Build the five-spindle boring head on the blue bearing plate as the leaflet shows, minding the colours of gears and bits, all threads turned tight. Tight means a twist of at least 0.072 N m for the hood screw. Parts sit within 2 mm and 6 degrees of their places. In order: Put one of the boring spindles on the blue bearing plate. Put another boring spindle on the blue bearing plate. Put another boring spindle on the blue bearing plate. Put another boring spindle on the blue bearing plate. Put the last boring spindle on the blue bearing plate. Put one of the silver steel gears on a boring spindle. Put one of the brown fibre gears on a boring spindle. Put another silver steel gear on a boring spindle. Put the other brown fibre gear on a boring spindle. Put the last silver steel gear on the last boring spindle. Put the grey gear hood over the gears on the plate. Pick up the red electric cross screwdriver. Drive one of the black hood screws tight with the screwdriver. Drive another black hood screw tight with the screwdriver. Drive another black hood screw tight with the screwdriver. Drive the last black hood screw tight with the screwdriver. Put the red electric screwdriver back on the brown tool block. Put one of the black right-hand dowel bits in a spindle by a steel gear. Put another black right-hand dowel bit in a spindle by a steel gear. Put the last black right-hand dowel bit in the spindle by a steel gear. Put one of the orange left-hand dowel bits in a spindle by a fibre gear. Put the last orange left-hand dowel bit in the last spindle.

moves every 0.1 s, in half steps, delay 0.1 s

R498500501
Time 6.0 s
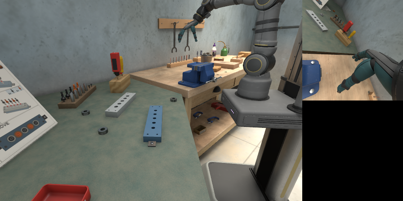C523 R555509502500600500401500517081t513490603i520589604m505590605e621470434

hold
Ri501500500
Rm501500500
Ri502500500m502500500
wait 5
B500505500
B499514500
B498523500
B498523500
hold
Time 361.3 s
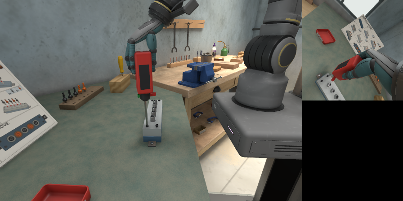C523 R492519350502600503401503483037t515518608i521567608m502567611e590451372

hold
R500508500
hold
hold
R499508503
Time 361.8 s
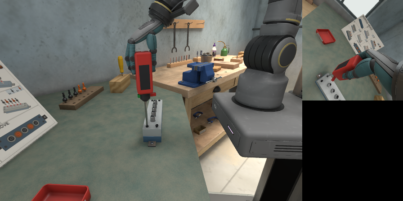C523 R492519350502600503401503483037t515518608i521567608m502567611e590451372

hold
hold
hold
hold
hold
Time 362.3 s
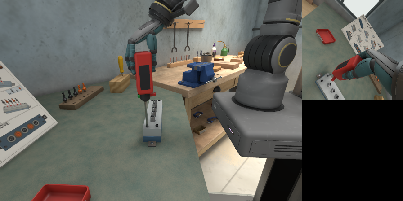C523 R492519350502600503401503483037t515518608i521567608m502567611e590451372

hold
hold
hold
R499506503
hold
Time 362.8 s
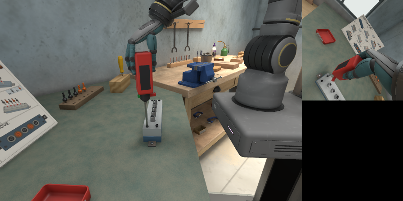C523 R492519350502600503401503483037t514518607i521567608m502568611e590451372

hold
hold
hold
hold
hold
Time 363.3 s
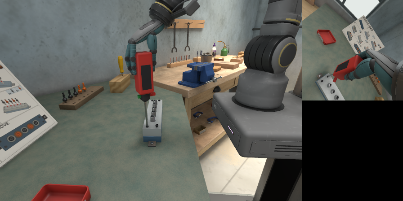C523 R493519350502600503402502482037t508519607i522567609m503570611e591451372

hold
R498502505502500499500
R498498505502492499500
R498496505502482499500
R497496503502474499500
R499494503500470500500
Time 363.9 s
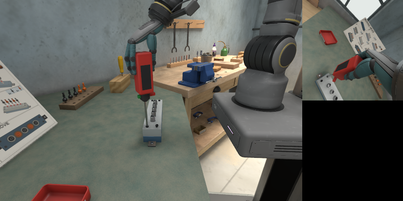C523 R492519350502600503403502476037t510518607i522567609m503569611e590451373

R499492503500468500500
R499492503500466500500
R499494503500468500500
R498496501500478500500
hold
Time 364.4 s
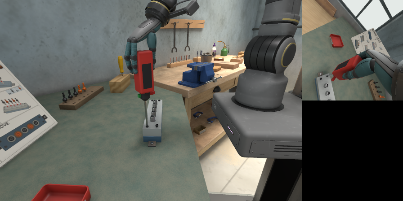C523 R492518350501600504412503452037t515518608i521567608m502568611e588451374

hold
hold
R499494503
R499490503
R501488502
R501486502
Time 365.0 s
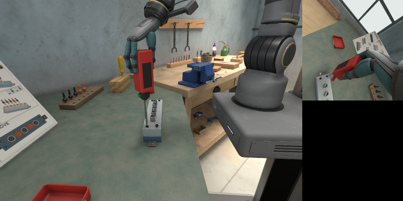C523 R492518350501600504414503448037t515518608i521567608m502568611e588451374

R503478501
R506470500500502500500
R523470497500512500500
R535478496500522500500
R533494497500522500500
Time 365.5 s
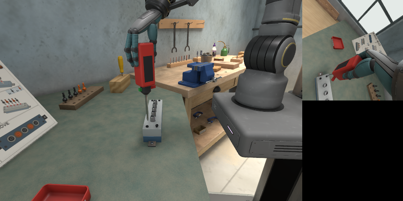C523 R494513350501600504413503450037t515518608i521567608m502568611e591451375

R521508498
R506512500
hold
hold
hold
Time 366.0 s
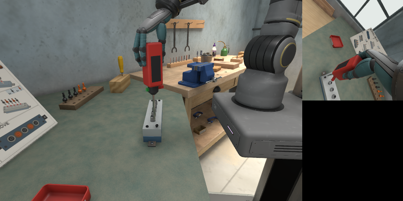C523 R498514349501600504409503459037t515518608i521567608m502568611e596452376

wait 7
R505502502
R510504504
R510506504
R506506504
R501510502
R498512501
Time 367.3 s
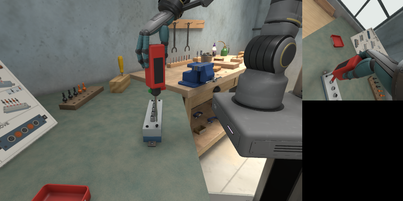C523 R500515349501600504409503459037t515518608i521567608m502568611e597452377

R498510501
R498508501
R499508503
R499508503
R501508502
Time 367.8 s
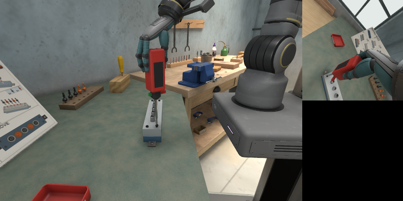C523 R500518349501600504409503459037t515518608i521567608m502568611e596452376

R500508500
hold
R498508501
hold
hold
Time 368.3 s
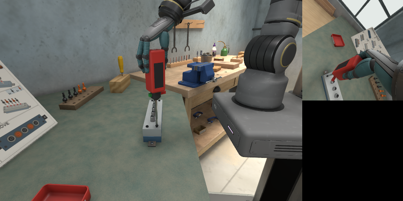C523 R500518349501600504409502459037t515518608i521567608m502568611e596452376

hold
hold
hold
R499508503
hold
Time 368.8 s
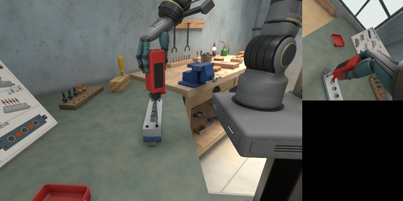C523 R500518349501600504409502459037t515518608i521567608m502567611e596452376

hold
hold
R500508500
hold
hold
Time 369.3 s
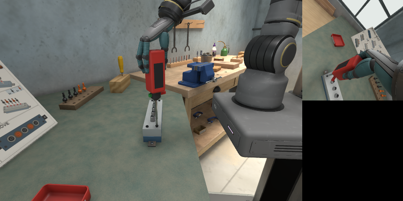C523 R500518349501600504409502459037t515518608i521567608m502567611e596452376

R499508503
hold
hold
R498508501
hold
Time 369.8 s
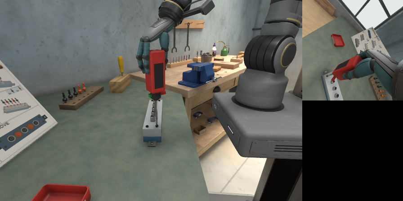C523 R500519349501600504409502459037t515518608i521567608m502568611e596452376

hold
hold
hold
hold
R499508503
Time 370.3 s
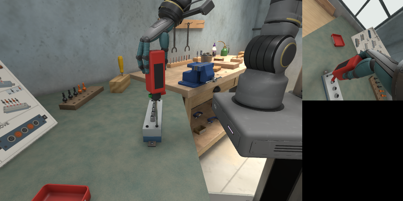C523 R500519349501600504409502459037t515518608i521567608m502567611e596452376

hold
hold
R500508500
hold
hold
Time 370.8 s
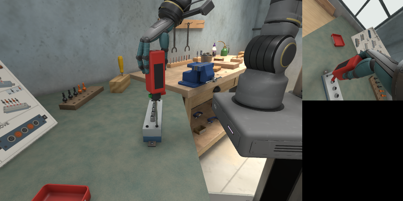C523 R500519350501600504409502459037t515518608i521567608m502568611e596452376

R498508501
hold
hold
R499508503
hold
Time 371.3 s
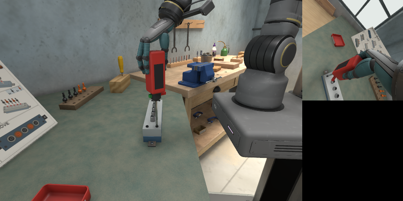C523 R500519349501600504409502459037t515518608i521567608m502568611e596452376

hold
R498508501
hold
hold
hold
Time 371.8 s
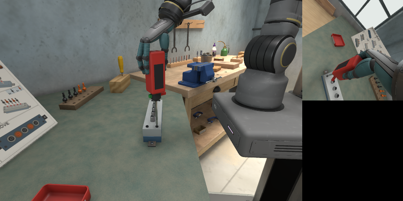C523 R500519349501600504409502459037t515518608i521567608m502567611e596452376

hold
hold
hold
hold
hold
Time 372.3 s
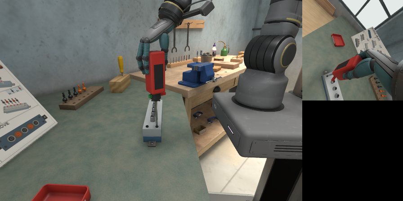C523 R500519349501600504409502459037t515518608i521567608m502568611e596452376

hold
hold
hold
hold
hold
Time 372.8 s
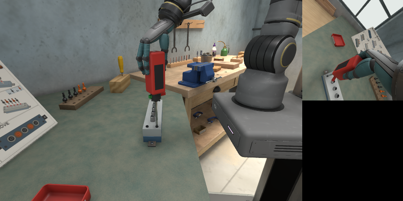C523 R500519349501600504409502458037t513518607i521567608m502568611e596452376

hold
hold
hold
hold
hold
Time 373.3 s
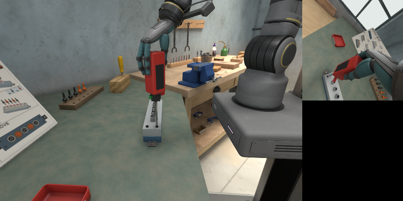C523 R500519349501600503410502457037t509518607i522567609m503570611e596452377

hold
R497500503502498499500
R497498503502492499500
R497496503502482499500
R499494503502476499500
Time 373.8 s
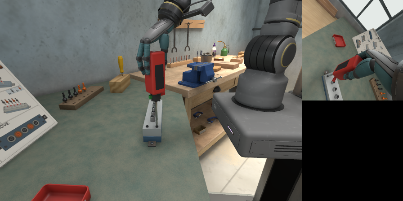C523 R500519349501600504411503455037t512518607i521567608m502569611e596452377

R499494503500472500500
R499492503500470500500e485500515
R499492503500470500500
R498494501500470500500
R498496501500480500500
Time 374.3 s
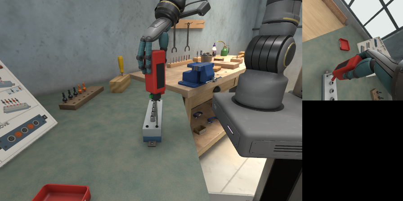C523 R500518349500600505422503437037t515518608i521567608m502568611e593452379

hold
hold
hold
R499494503
R499490503
R501486502
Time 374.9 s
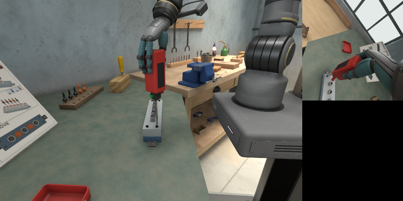C523 R500518349500600505428503430037t515518608i521567608m502568611e592452380

R500486500
R500482500
R498478501
R499476503
R499478503
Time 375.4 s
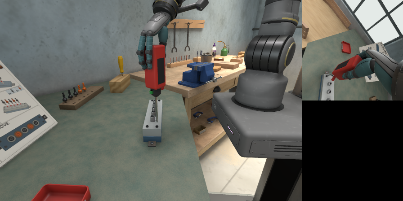C523 R500515349500600505428503430037t515518608i521567608m502568611e592452380

hold
R498492501
hold
hold
B504500500
B515499500
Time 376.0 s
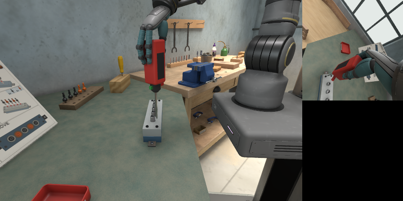C523 R500512349500600505428503430037t515518608i521567608m502568611e593452380

B531498500
B546497501
B555497501
B558497501
B553497500
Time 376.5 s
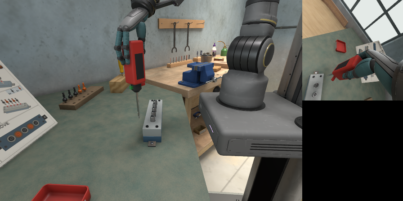C523 R483512352500600505428503430037t515518608i521567608m502568611e576452382

B542497500
B526498500
hold
hold
hold
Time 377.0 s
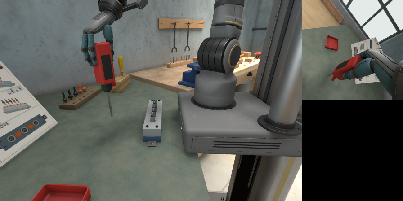C523 R465513355500600505428503430037t515518608i521567608m502568611e559452386

hold
hold
R499490507
R498482516500502500500
R493476540500508500500
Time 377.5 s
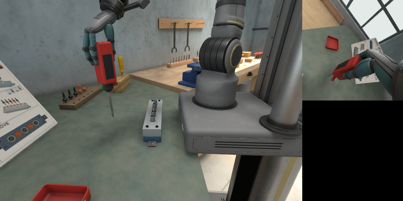C523 R466512355500600505428503430037t515518608i521567608m502568611e559452386

R487476568500516500500
R481482601500524500500
R477490624500530500500
R473494639500532500500
R473496645500534500500
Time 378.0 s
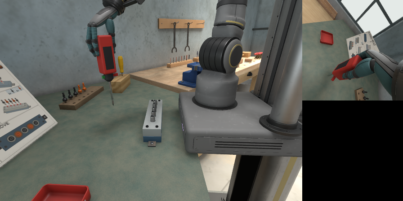C523 R463508371500600504420503440037t515518608i521567608m502568611e560452386

R472496648502534499500
R474496647502534499500
R474496647503534501500
R472496648501534502500
R473494650503534501500
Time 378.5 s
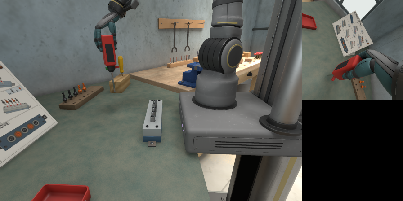C523 R458508403502600504407503462037t515518608i521567608m502568611e551451382

R472494648502534499500
R472496648503534501500
R472498648501534502500
R473498650501534502500
R474496647500534500500
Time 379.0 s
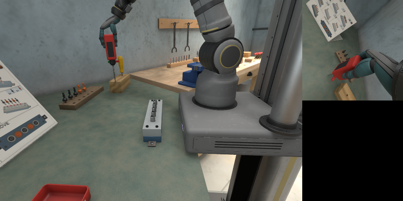C523 R452507435503600504401503487037t515518608i521567608m502568611e524457379

R475498644502534499500e425570585
R475498638503532501500e442576595
R477504622503530501500
R481510601501526502500
R488516565
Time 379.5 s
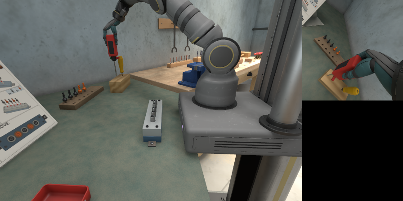C523 R446507467504600503401504512037t515518608i521567608m502568611e509472398

R494516537
R497510514
R500502504501502502500
R500498500
hold
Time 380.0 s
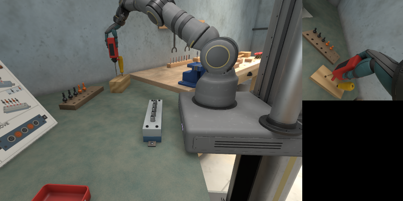C523 R445510476504600503402504519037t515518608i521567608m502568611e508479406

hold
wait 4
R501496497
hold
hold
hold
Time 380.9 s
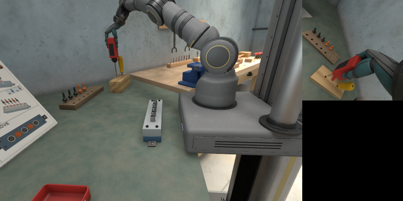C523 R445510476504600503402503520037t515518608i521567608m502568611e508479406

R503504497
R506510493502500499500
R506516493
R504518494
R501518497
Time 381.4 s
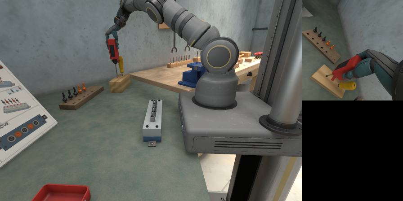C523 R446512475504600504402503520037t515518608i521567608m502568611e507477403

R502516499
R502510499
hold
hold
hold
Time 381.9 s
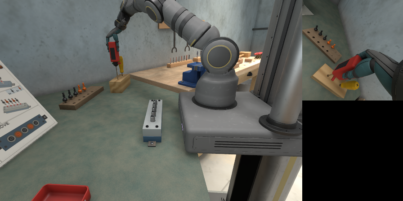C523 R446516475504600504402503520037t515518608i521567608m502568611e507477402

R500504500
R500514500
R500532500
R499544498
R500554500
R500554500
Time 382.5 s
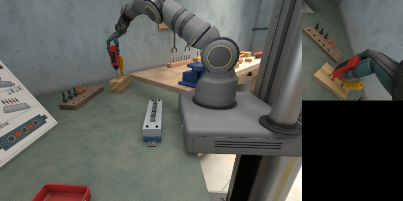C523 R446522475504600504402503520037t515518608i521567608m502568611e506477401

R500544500
R500530500
R499514498
hold
hold
